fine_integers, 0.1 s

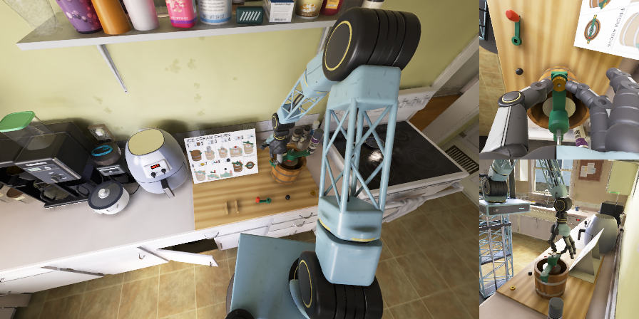R 651 101 217, 1 -1 -100, 92 40 0, 21, tips 0 -23 175, 30 94 176, 0 21 178, -30 96 176. Camera 14 213 1026, 60 8 -80, 13 -99 0
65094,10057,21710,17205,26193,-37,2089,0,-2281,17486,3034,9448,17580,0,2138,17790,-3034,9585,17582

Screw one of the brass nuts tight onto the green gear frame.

65106,10065,21792,18553,25258,-46,641,0,228,16383,3034,9452,17575,0,-1950,15498,-3034,9435,17583
